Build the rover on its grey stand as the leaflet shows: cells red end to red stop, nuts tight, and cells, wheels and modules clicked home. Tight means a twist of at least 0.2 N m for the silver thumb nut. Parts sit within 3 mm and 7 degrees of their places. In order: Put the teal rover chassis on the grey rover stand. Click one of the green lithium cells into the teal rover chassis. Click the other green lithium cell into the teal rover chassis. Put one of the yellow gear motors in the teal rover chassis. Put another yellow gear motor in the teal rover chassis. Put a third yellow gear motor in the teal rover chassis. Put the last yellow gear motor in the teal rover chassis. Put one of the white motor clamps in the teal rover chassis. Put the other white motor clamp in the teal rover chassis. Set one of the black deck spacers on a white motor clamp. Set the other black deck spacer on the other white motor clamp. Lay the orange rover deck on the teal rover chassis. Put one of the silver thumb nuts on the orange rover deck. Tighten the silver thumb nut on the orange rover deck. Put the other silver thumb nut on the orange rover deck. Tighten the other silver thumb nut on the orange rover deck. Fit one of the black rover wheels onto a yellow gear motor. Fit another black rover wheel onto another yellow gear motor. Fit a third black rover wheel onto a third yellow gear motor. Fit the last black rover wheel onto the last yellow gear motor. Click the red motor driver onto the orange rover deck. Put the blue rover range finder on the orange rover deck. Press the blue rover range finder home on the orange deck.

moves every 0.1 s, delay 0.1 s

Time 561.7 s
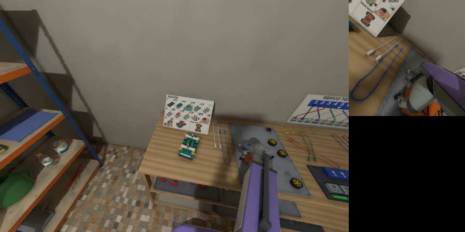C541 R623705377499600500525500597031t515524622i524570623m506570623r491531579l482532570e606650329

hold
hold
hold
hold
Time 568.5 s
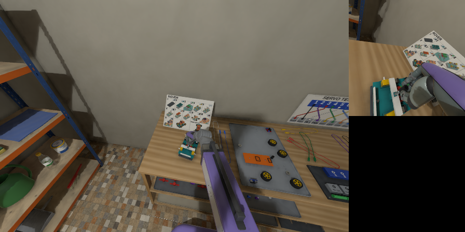C541 R527692393496600501463497593007t515537621i523561622m505557622r492528565l483531557e543639343

R501505499
R501505499
R501505499
R501505499
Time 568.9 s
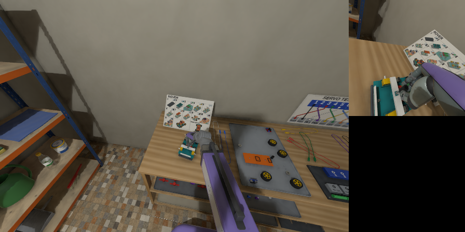C541 R527695393496600501463497593007t515537621i523561622m505557622r492528565l483531557e543641343

R501506499
R501505500
R500505500
R500505499
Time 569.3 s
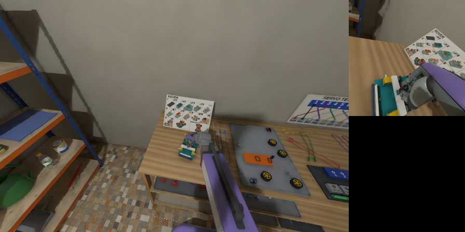C541 R527697393496600501463497593007t515537621i523561622m505557622r492528565l483531557e543643343

R501505499
R501505499t500510496m501496498
R501506499
R501505499
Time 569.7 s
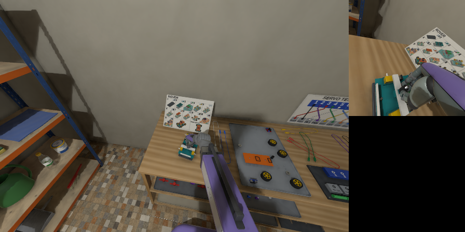C541 R527700393496600501463497593007t515537621i523561622m506557622r492528565l483531557e543645343

R501503500
R501502500
hold
hold
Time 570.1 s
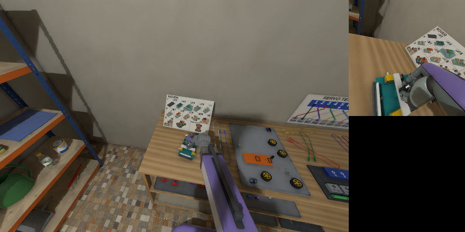C541 R527701393496600501463497593007t515536621i523560622m507557622r492528565l483531557e543646343

Rm499496499
Rt500505498i500496499m500498499r500500499
Rt500499500i500501500m501500500r500500499l500500499
Rm501501500r499500500l500500499
Rm500501500r499500500l500500501
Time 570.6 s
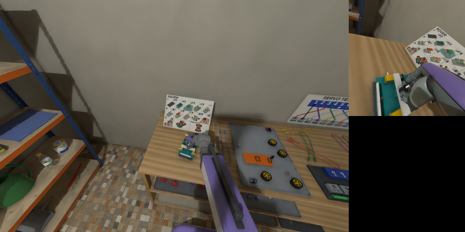C541 R527701393496600501463497593010t515535621i523561622m507557622r492528565l483531556e543646343

Rt500499500i500501500m500501500r501500500l500500501
Ri500501500m500502500r501500500
Rt500494500i500506500m500507500r500500501l500500502
Rt500493500i500507500m499511500r499501506l500501505
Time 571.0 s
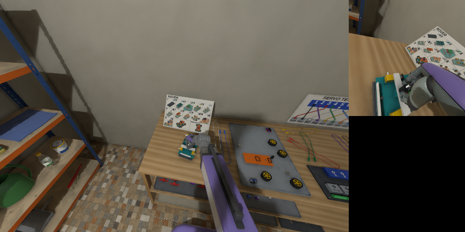C541 R527701393496600501463497593013t515534621i523563623m507559622r492528565l483531557e543647343

Rm499508500l500500505
Ri500502500m500503500r500500505l500501509
Ri500499500r500500505l500500504
Rr500501503l500500505
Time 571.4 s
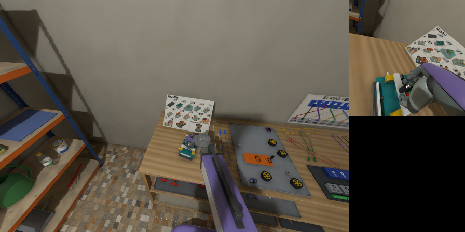C541 R527701393496600501463497593027t515527621i523569623m506568622r492529572l482531564e543647343

Rr500501502l500500504
Rr500501502
R501491499r500501502
R501479498t500498500i501502500m500502500l500501502
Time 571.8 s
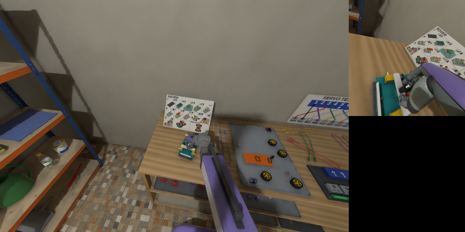C541 R527700393496600501463497593026t515527621i523568623m507568622r492530577l482531568e543646343

R501466498r500501501
R501458498500502501500l500501502
R515459498500505501500
R536467496500509500500
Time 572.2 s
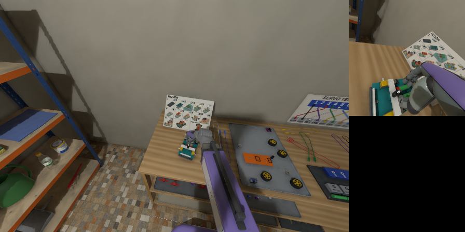C541 R529685392496600502466497594030t515525621i524570623m507570622r492531578l482532570e545634341

R555481495500512499500
R566493494500512499500
R570502494499511500500
R571506494499511499500
